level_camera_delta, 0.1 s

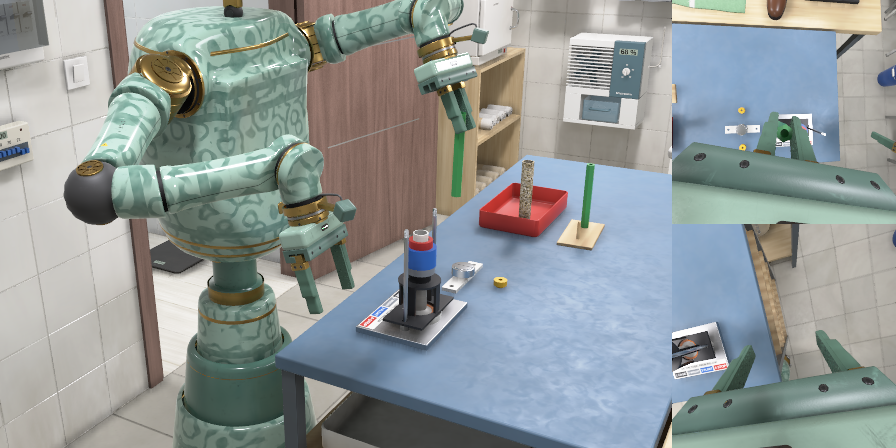R -17 570 1151, 26 96 -15, -51 1 -86, 85. L 221 380 1430, 33 89 -31, -69 1 -72, 17. Base. Camera 753, -1 37 93, 100 2 0

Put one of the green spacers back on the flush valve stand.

R500500500 L458507457499503501483 B500500500
